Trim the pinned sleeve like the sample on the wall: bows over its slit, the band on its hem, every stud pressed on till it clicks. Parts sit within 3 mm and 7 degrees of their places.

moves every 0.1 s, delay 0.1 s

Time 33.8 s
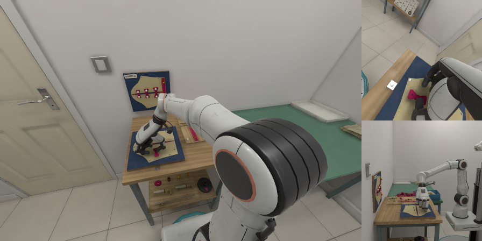C537 R462631354511599502403511479022t524535655i524595656m509563598r486559586l469557578e527536274 E486537

R506496501499500506500m500500503r500501505l501499505
R506497501499500505500m500500502r500500503
R506497501499500503500r500500502
R506498501
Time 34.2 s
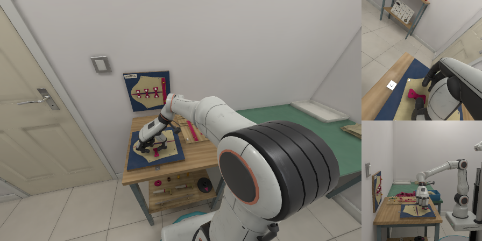C537 R463630354501600501402501479021t524537655i524596656m509562605r486557593l470556584e528536273 E486537

hold
hold
R500500499500499500500
R499503498500496500500
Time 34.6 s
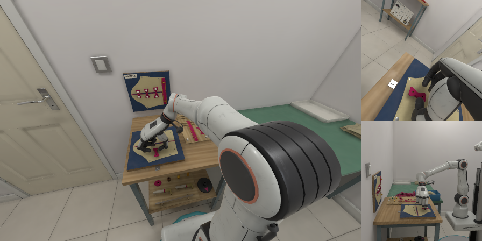C537 R465629354500600500402500479021t524537654i524596656m509562605r486557594l470555584e528536273 E486537

R498506498500493500500
R498507497499492500500
R499507497499492500500
R500506498500495500500
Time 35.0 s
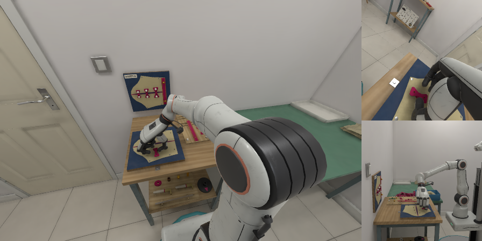C537 R464632353500600500405500470021t524537654i524596656m509562605r486557594l470555584e527536276 E486537

R500505499
R499502499
R498500498
R497498498
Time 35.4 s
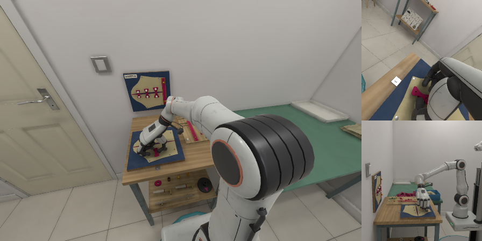C537 R463634353500600500406500466021t524537654i524596656m509562605r486557594l470555584e526536278 E486537

R496497498
R496497498
R496497498
R496497498
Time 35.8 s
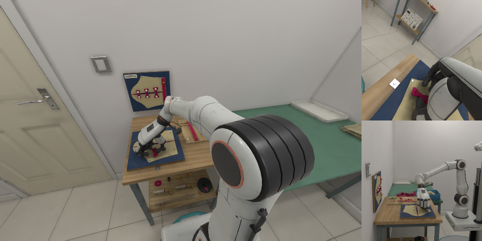C537 R462633352500600500406500466021t524537654i524596656m509562605r486557594l470555584e526536278 E486537

R496497498
R496498498
R496499498
R496499498
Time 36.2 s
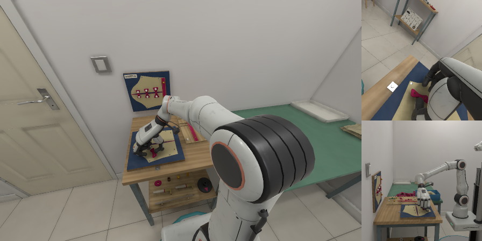C537 R459632351500600500406500466021t524537654i524596656m509562605r486557594l470555584e526536277 E486537

R496498498
R496497498
R495495498
R495495498
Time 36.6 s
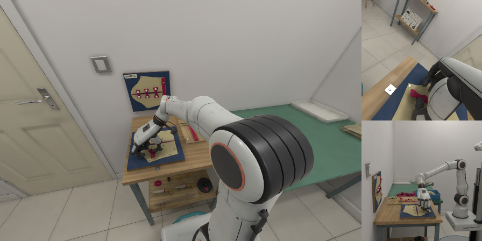C537 R457632351500600500406500466021t524537654i524596656m509562605r486557594l470555584e526536277 E486537

R496495497
R495496497
R494497497
R494498498
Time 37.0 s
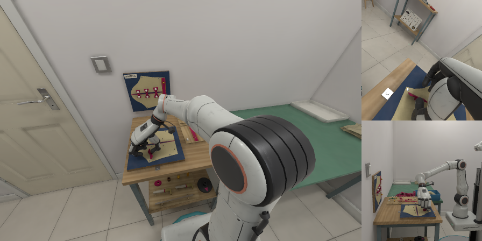C537 R455630350500600500406500466021t524537654i524596656m509562605r486557594l470555584e526536277 E486537

R495498498
R499496499
R505495501
R511495503
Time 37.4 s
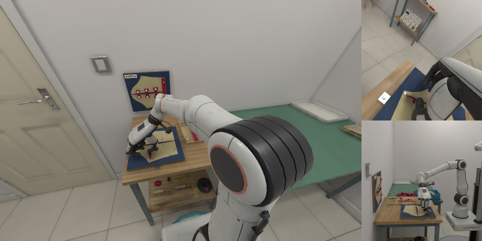C537 R453629349501600500406500466020t524537654i524596656m509562605r486557594l470555584e525536277 E486537

R514497504
R509498503
hold
R501500500
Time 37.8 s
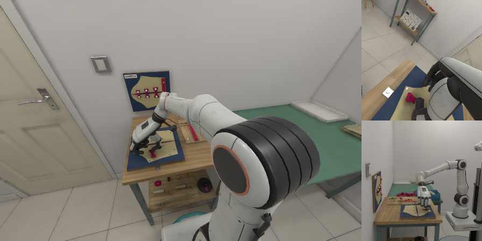C537 R457628351500600500406500466021t524537654i524596656m509562605r486557594l470555584e526536276 E486537

hold
hold
hold
R501492499500501500500
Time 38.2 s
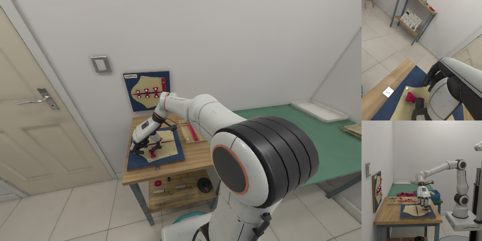C537 R457628351500600500406500466020t524537654i524596656m509562605r486557594l470555584e526536276 E486537

R502485500499503501500
R503484501496508502500
R504486502493514503500
R505487502492516503500
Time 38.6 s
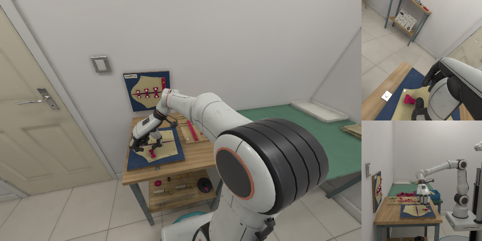C537 R458622351498600495403497475020t524537654i524596656m509562605r486557594l470555584e527536275 E486537

R505488502493515503500
R504490501495511502500
R503493500497507501500
R501496500
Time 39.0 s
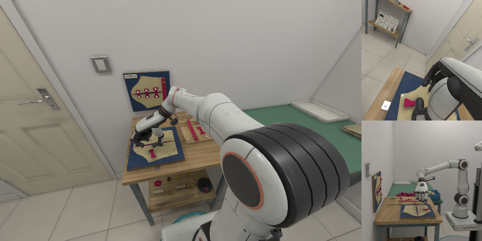C537 R459618351493599487400492495020t524537654i524596656m509562605r486557594l470555584e529535272 E486537

hold
R501500500500500500500
R501500499
hold
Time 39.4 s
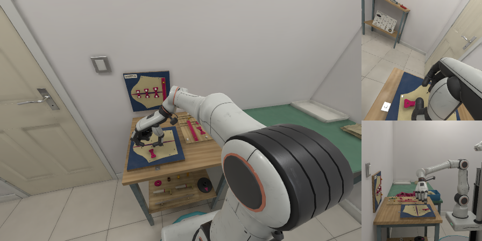C537 R459617351492599486400492497020t524537654i524596656m509562605r486557594l470555584e529535271 E486537

Rt500497505i499506507
Rt500483517i497522518
Rt500463522i497540520
Rt499459515i499538511
Rt498467503i501526500
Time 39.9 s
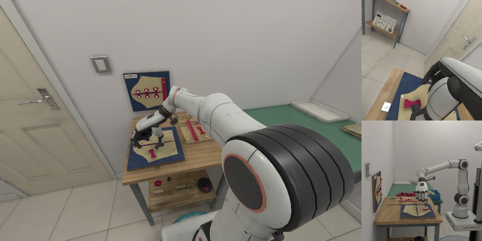C537 R459617351492599486400492497053t524518673i520622676m509562606r486557594l470555584e529535271 E486537

Rt498484498
Rt499493498
hold
Rt499506501i500498501
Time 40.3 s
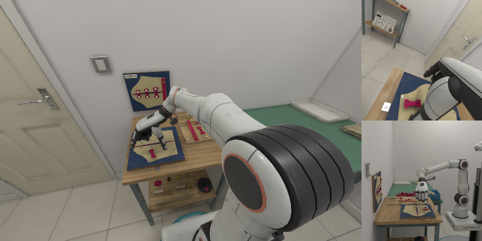C537 R459617351492599486400492497098t522485676i521648676m509562606r486557594l470555584e529535271 E486537

R501500500499503501500t499512501i500492502
R502501501497506502500t500515501i500489502
R503501501495509502500t500512500i500489501
R504502501494512503500t500512500i500489500
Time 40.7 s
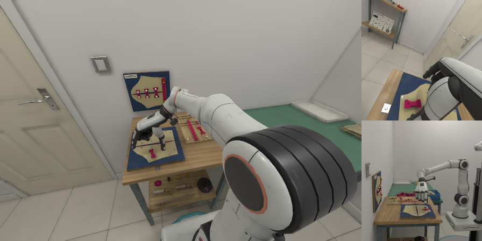C537 R459618351490598484400490501082t521497677i521640678m509562606r486557594l470555584e529535271 E486537

R504502501493515503500t500512500i500490500
R504502501492517503500t500513500i500491499
R504503501491517504500t500511500i500490500
R504503500491517504500t500509500i500489500
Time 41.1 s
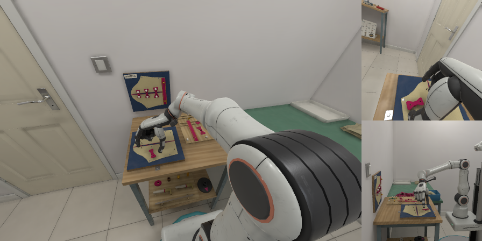C537 R460618352482596476404488524060t521513677i522625678m509562606r486557594l470555584e530535268 E486537

R504502500492517504500t500502500i500489500
R504502500492517503500t500502500i500496500
R505503501492517503500t500498500
R504503501492517504500t500504500i500496500m500500499r500500499
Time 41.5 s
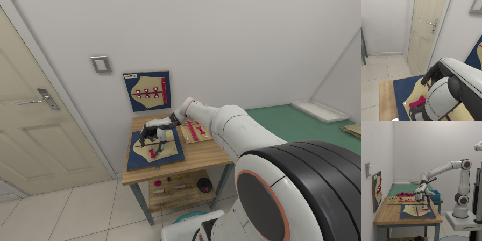C537 R461620352469590469414488550047t522520677i522613678m509562606r486557594l470555584e531535263 E486537

R504503500492517504500t500501500i500498500m501500500r499500500
R504503500492517503500t500504500i500496500m500500499r500500499
R505503499491517503500t500501500i500500499m500500501r500500501
R505503499492516503500
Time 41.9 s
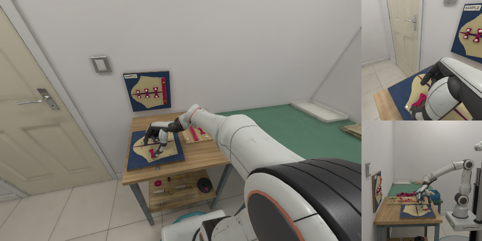C537 R462621352456584468431492572043t522522677i522611678m509562605r486557593l470555584e532536257 E486537

R504503500493515503500t500499500i500501500
R503502500494513502500
R503502500496509501500
R502503499498505501500
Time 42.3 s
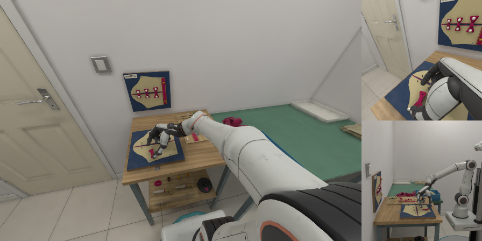C537 R463622352445577469450499586043t522522677i522611678m509562606r486557594l470555584e533537251 E486537

R501503500499502500500
R501505500
R500506500500500500500
R500506500
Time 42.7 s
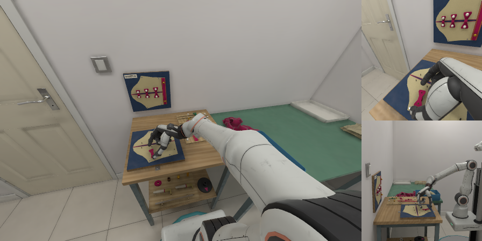C537 R463624352443577470454501589043t522522677i522611678m509562606r486557594l470555584e533537250 E486537

R501504500
R501502500
hold
hold
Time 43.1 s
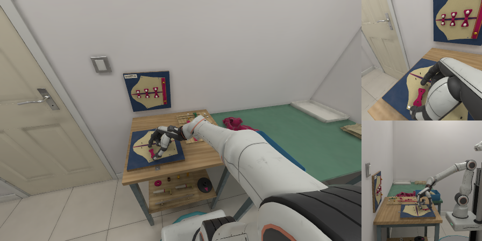C537 R463626352443576470454500589043t522522677i522611678m509562606r486557594l470555584e533536251 E486537

hold
R500502499501500502500t500503500i500499500m500500499
R500505499501499503500t500507499i500495499m500500497r500500498l500500499
R501506499t500502500i500499500m500500499r500500499l500500501
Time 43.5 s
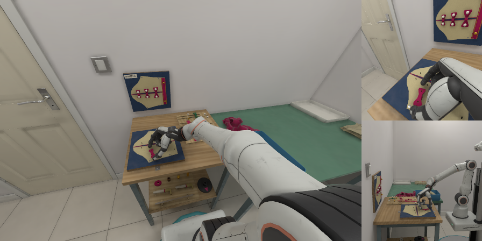C537 R463626352441576471454499589042t522523677i522610678m509562605r486557594l470555584e533536251 E486537

R501506500500500501500t500505500i500496500m500500499r500500499l500500499
R500505500t500498500i500500501m500500502r500500501l501500501
R500503500
R500501500m500500501
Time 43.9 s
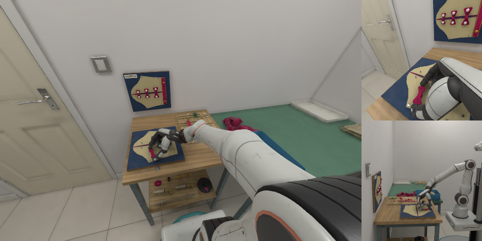C537 R463629352441575470453498588037t522527676i522607678m509562605r486557594l470555584e532536253 E486537

Rt499503500i500497500
Rt499505500i499494499
hold
Rt499500500i500499500
Rt499504500i500497500m500500499r500500499l500500499
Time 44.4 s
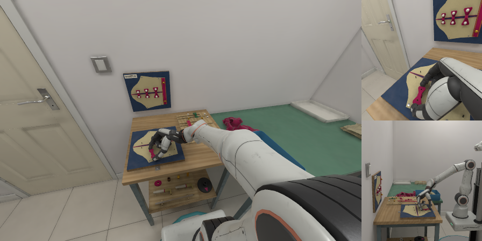C537 R463629352441575470453498588034t522527677i521604678m509562605r486557594l470555585e532536254 E486537

Rt500508499i501493499m500500496r500500496l500500497
Rt500509499i501492499m500499495l501500496
Rt500510499i501492499m500500495r500500496l501501496
Rm500500495r500500496l501501496
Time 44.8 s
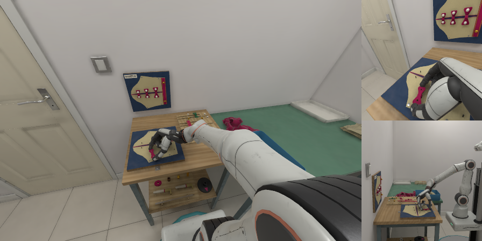C537 R463629352441575470453498588033t522528677i522603678m509562602r486557591l470556582e532536254 E486537

Rm500500496r500500496l501501496
Rm500500496r500501496l500501497
R500500500m500500496r500501496l500501497
R500497500m500500496r500501496l500501497
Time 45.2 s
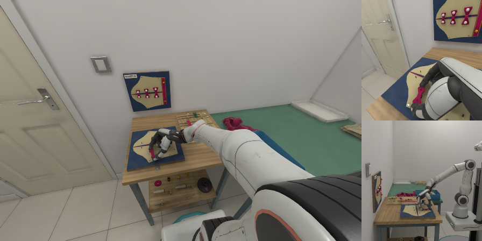C537 R463629352441575470453498588031t523529677i522601678m509561596r486557586l470557577e532536254 E486537

R500494500501500499500t499509498m500500496r500501496l500501497
R500491500503500497500
R499490499504500493500t500510498i500493499m500502498r499502498l500501498
R498492498506500488500t501509499i500492499m500502498
